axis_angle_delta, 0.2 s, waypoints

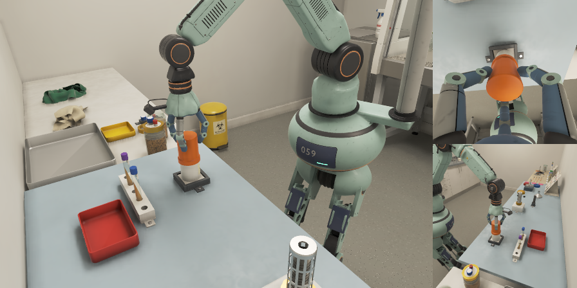R 465 -203 135, 0 1 -100, -83 -56 0, 52, tips 0 -33 146, 28 16 146, -31 17 146. Base. Camera 1002 418 554, -64 -61 -47, -66 75 -5

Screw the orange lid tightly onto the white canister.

position: 0.1 0.0 0.0; rotation: 0.00 0.01 -1.00 39.8; gripper: 3.7; thumb: 0.0 2.1 -0.8; index: -2.9 -1.5 -1.4; middle: 2.8 -1.6 -1.3
base: 0.0 0.0 0.0
